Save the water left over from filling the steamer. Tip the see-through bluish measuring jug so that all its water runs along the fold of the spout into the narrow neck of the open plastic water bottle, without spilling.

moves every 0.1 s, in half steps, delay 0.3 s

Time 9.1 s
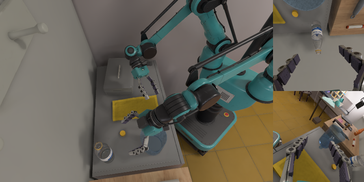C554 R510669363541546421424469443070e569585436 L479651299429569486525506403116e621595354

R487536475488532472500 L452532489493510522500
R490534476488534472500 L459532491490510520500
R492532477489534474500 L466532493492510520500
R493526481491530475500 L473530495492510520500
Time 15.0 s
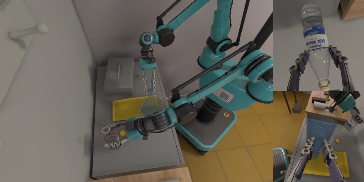C554 R509657370504567426400500494022e598569443 L462666309411545491510500400062e612604354

R503452607 L577508581
R506452602500504500500 L581510586
R506454595500504500500 L583512586
R504456585498504501500 L582514588
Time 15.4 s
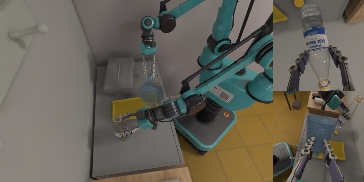C554 R510649390502570428400500497022e607567448 L474668322411545491510500400062e620593360

R504456577498504501500 L581514586
R502456567498504501500 L582516588
R501456559 L581516586
R503456545 L577516581
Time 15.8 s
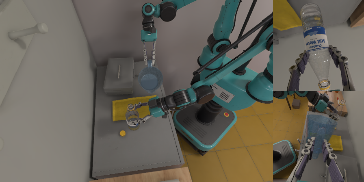C554 R510641405500570428400500499022e612566450 L488670338411545491510500400062e627585367

R503460533500502500500 L570514573
R504464518 L560512562
R505470507 L548510551
R504474501498500501500 L534508537
